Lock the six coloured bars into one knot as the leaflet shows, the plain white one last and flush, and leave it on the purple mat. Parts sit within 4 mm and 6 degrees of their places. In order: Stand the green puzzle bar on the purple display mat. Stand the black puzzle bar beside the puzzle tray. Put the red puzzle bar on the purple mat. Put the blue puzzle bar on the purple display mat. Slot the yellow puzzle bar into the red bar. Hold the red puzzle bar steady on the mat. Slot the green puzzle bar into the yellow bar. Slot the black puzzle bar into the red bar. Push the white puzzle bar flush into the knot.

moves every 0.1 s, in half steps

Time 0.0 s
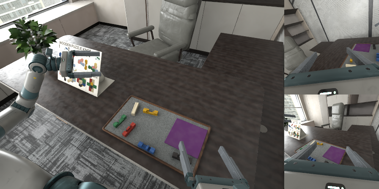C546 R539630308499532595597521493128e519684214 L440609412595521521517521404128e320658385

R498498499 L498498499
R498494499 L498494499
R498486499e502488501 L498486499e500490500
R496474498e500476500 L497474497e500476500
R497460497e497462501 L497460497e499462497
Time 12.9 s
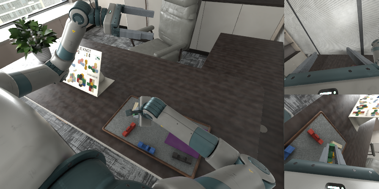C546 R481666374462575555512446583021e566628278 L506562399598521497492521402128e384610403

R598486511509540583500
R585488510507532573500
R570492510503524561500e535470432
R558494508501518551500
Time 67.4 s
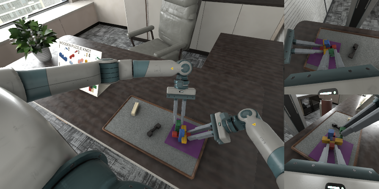C546 R543677344423563513517500599021e582611254 L532667355490582443401500516021e454599381

L498504486
hold
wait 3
L496498498
R498496499 L496498494
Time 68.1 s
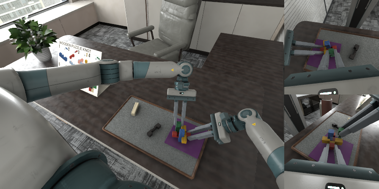C546 R543677344423563513517500599021e582611254 L532667353490581443401500517021e454600380

L495500491
L495500487
L495500487
L495498487
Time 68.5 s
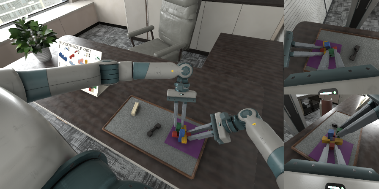C546 R543677344423563513517500599021e583611254 L532667352490581443401500516021e454601381

L495498487
L496496485
L495496487
L498496490
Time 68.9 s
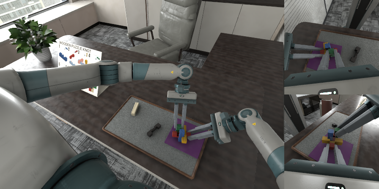C546 R543677344423563513516500599021e583611254 L532668349490582443401500517021e453601381

L501496494
L504496495
L508496497
L511496496
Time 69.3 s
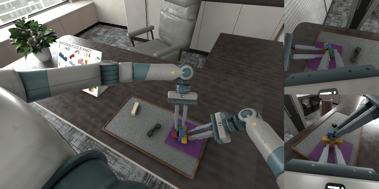C546 R543677344423563513516500599021e583611254 L532668349490582443401500517021e455601380

L511496496
L511496496
L508496497
L506496496
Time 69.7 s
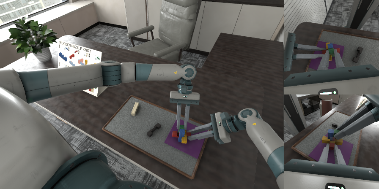C546 R543677344423563513516500599021e583611254 L535668348490582443401500517021e457600378

L503498497
R496500500
R496502500 L498500499498500499500
hold
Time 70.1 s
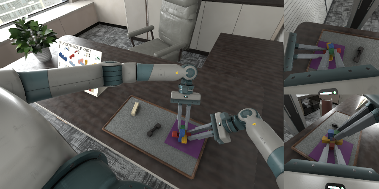C546 R543677344423563513516500599021e582611254 L536668348490582443401500517021e458600377

hold
hold
L497498497500500500515
hold
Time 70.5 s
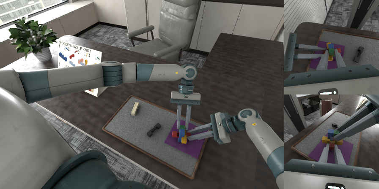C546 R543677344423563513516500599021e582611254 L536668348490581443401500517036e458600377

hold
hold
L497496503
L498490505
L498478510
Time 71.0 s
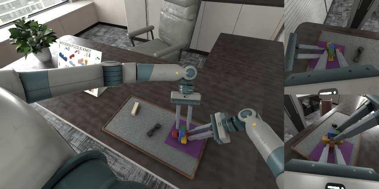C546 R543677344423563513517500599021e582611254 L536668348490581443401500517036e458600377

L498464514501498498500
L489456519501492498500
L471456524503482499500
L448468527503468499500
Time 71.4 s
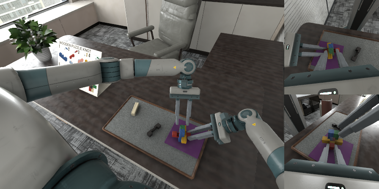C546 R543677344423562513517500599021e582611254 L535661352493582443401500512036e454598382

L425486530503452499500
L405506530501440498500
L388524529497428497500
L379538529491422496500
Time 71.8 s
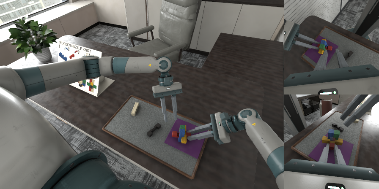C546 R543677344423563513516500599021e582611254 L520661357513583446402501479036e426604397

L380550527487420494500
L395556525485428495500
L420548517486444496500
L447538511488462497500
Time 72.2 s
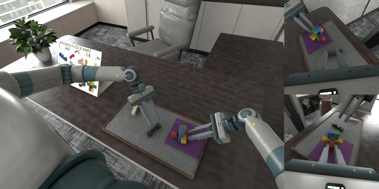C546 R543677344423563513517500599021e582611254 L501670361538579452421501439036e391615400

L473520506493478497500
L488510503
hold
hold
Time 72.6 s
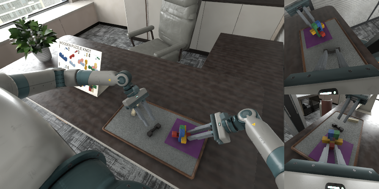C546 R543677344423562513517500599021e582612254 L498673362544577453427500431036e383618398

hold
L498498499500502500540
L498498499500500500540
L498498499500500500540
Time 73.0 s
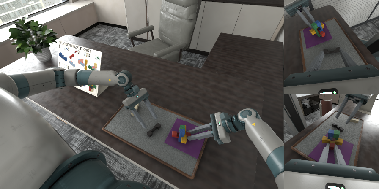C546 R543677344423563513516500599021e582612254 L498673362544577453427500432076e384618398

L498498499500500500529
hold
hold
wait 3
L500502496
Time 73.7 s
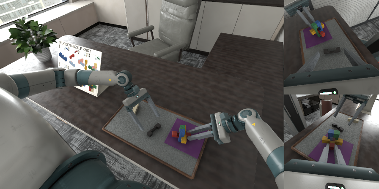C546 R543677344423563513517500599021e582612254 L498673362544577453427500432105e384617398

L504508495
L508518493
L512526492
L513532490
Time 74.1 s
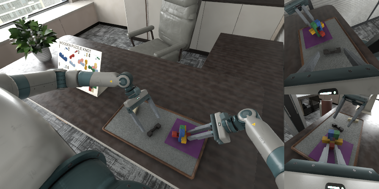C546 R543677344423563513517500599021e582612254 L500676361544577453427500432105e385619397

L513534490
L511532490
L507528490
L504520491
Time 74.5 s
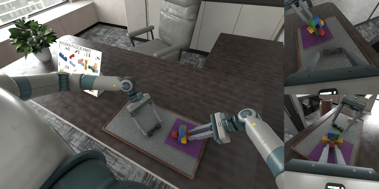C546 R543677344423563513517500599021e582612254 L502682360544577453427500432105e388622395

L502514495
hold
L498502499
hold
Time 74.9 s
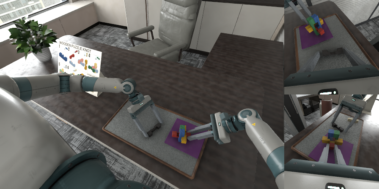C546 R543677344423563513517500599021e582612254 L503684359544577453427500432105e389623394

hold
L498498499500500500460
L498498499500500500460
L498498499500500500460
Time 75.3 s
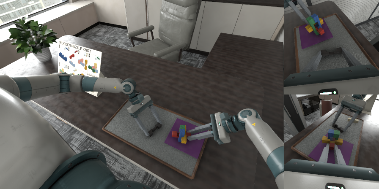C546 R543677344423563513517500599021e582612254 L502684359544577453427500432087e388623394

L498498499500500500490
L498494499500500500490
L499486497500500500490
L505470494502492501500
L516454489504478502500
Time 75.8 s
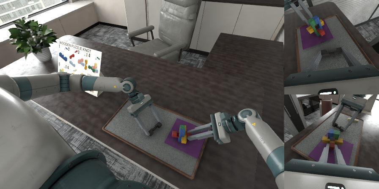C546 R543677344423562513517500599021e582612254 L503681359544577454429500430087e389622395

L531444479503460503500e509514491
L550442467503442503500e520534474
L565446457502432501500e539552456
L580452453501428498500
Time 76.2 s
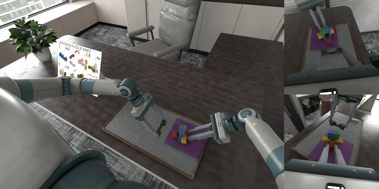C546 R543677344423563513517500599021e582612254 L512672353555579473456500410087e392626392

L584466454498434495500
L576484462498452495500
L561496472500470496500
L540504485
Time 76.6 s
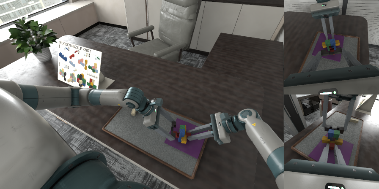C546 R543677344423562513517500599021e582612254 L526669347562577489482500402087e404636381

L522508490
hold
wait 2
L498498499
L500498500
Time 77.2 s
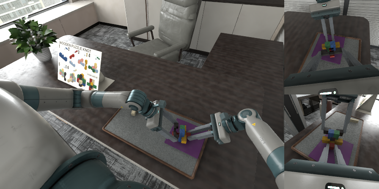C546 R543677344423563513517500599021e582611254 L528670346563577489483500401087e407637379

L504498500
L507498499
L510498498
L510498498
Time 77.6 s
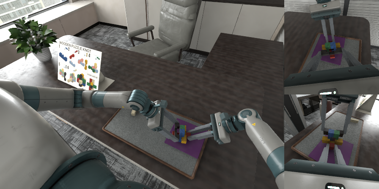C546 R543677344423563513517500599021e582611254 L529670346563577489483500401087e408637379

L510498498
L510498498
L510500498
hold
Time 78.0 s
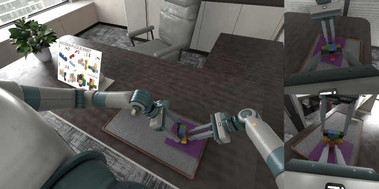C546 R543677344423563513517500599021e582611254 L531670346563577489483500401087e410637378

L503502499
L498506499
L498510499
L498512499
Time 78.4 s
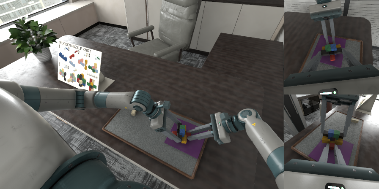C546 R543677344423563513517500599021e582611254 L532671346563577489483500401087e410637378

L498510499
L498510499
L498510499
L498510499
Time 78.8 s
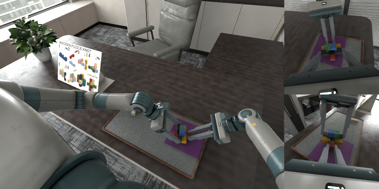C546 R543677344423563513517500599021e582611254 L532674346563577489483500401087e410638377

L498508499
hold
hold
R498500499501500498539 L496500498500502500515
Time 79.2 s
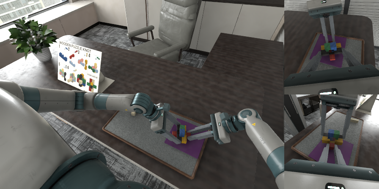C546 R543677344423563513517500599021e582611254 L532675346563577489483500401087e410638377

hold
hold
hold
hold
R498492499 L496492500
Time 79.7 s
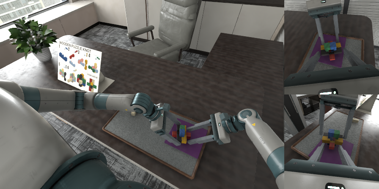C546 R543678344423563513517500599060e582611254 L532675346563577489482500402102e409638377

R498486499 L493486501500498500500
R498476499 L488472503
R497468501499500502500 L481458503
R491460500 L473444507504502500500
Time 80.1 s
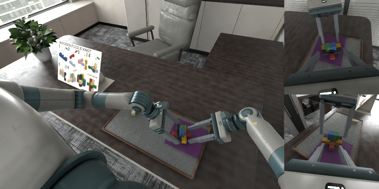C546 R543675344423563513517500599060e583610254 L530671346563577489483500401102e409637378

R484458502 L465438510510506502500
R475462502 L453444523523516504500
R467470505 L442456531536526507500
R463482505502500501500 L428476544551538514500
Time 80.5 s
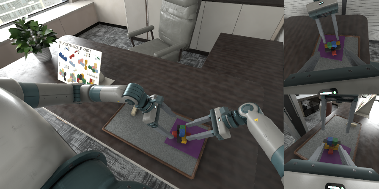C546 R540668345423563513517500599060e584608253 L523662350560579494475511404102e407631385

R463490505 L419492554562546519500
R470496504 L412506559568554524500
R477496503 L411512561568558528500
L410514563566558534500
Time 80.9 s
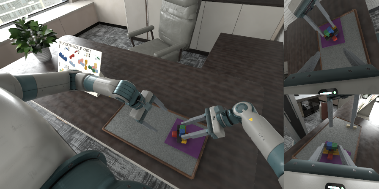C546 R535667345423562513517500599060e584609253 L508661359550586510445540427102e404618396

R493498501 L410516563562558537500e494416552
L410518563559560540500
L409520562557560545500
L411522561553560548500
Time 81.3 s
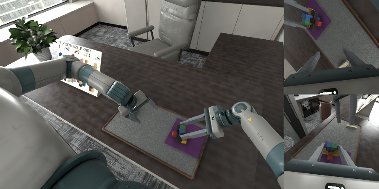C546 R534667346423562513517500599060e584609253 L493665370536589527415544469102e402604404

L412524559549560553500
L417528557544558553500
L423530553540552553500
L437528542531542544500
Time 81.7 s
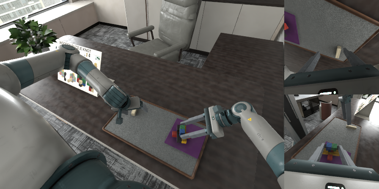C546 R534667346423562513517500599060e584609253 L478670380520588542402517511102e404594408

L454520530520530533500
L473512516511518520500
hold
R496498498
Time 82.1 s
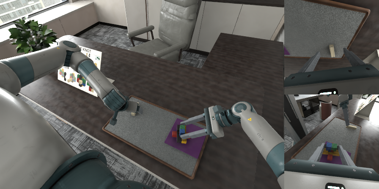C546 R534667346423562513517500599060e584609253 L473673384513587548404500526102e405591409

hold
hold
R498498499500500500479 L497504501500500500460
L497510501500500500460
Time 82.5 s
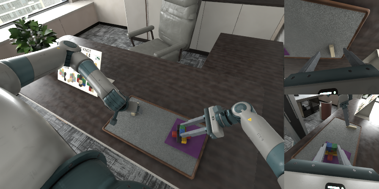C546 R534667346423562513517500599043e584609253 L473673384513587548404500526084e406591409

L498522504500500500460
L499528506501500498475
L500534509
R498498499500500500506 L499536508
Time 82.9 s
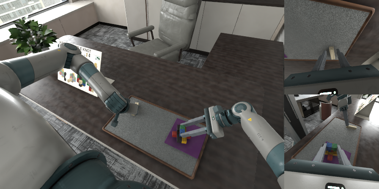C546 R534667346423562513517500599043e584609253 L473678386513587548404500526044e405594408

L499534508
L499530506500502500500
L499522506
L500514504
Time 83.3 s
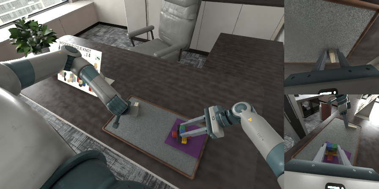C546 R534667346422562513517500599043e584609253 L473684387513587548404500527044e404596407

L499506502
hold
hold
hold
R496500498 L498498499500500500460
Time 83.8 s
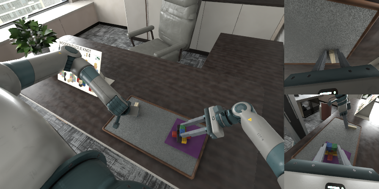C546 R534667346422562513517500599043e584609253 L473684387513587548404500527044e404597407

R496502498 L498498499500500500460
L498490499500500500468
L499482497500502500500
L505468489497512501500
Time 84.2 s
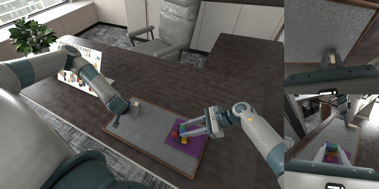C546 R534667346423562513517500599043e584609253 L473683387514587548404500528020e404596407

L513460480496528505500
L527454464490548507500
L537456451489568510500
L548460438487582510500
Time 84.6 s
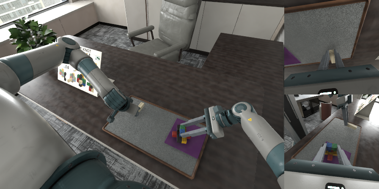C546 R534667346423562513517500599043e584609253 L479675381523590538417498556020e405588410

L551468431488592508500
L555474426490594502500
L556476424493596497500e516436507
L557478422497596492500e523442504
